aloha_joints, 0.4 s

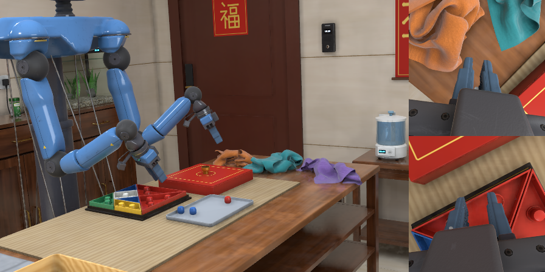R joints -15 4 116 27 -100 -48, 461 -15 905, 16 50 -85, 95 -31 0, 30. L joints 35 2 130 0 -106 -2, 413 454 952, 35 26 -90, 55 -83 -2, 13. Torso joints 663. Base. Camera 1698 -1468 1386, -57 80 -18, 82 57 -6
[0.620, 0.042, 2.266, -0.003, -1.855, -0.041, 0.14, -0.253, 0.071, 2.022, 0.468, -1.751, -0.833, 0.31, 0.663, 0.000, 0.000, 0.000]

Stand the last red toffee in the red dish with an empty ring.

[0.620, 0.042, 2.266, -0.003, -1.855, -0.041, 0.14, -0.236, 0.308, 1.705, 0.436, -1.656, -0.821, 0.36, 0.664, 0.000, 0.000, 0.000]
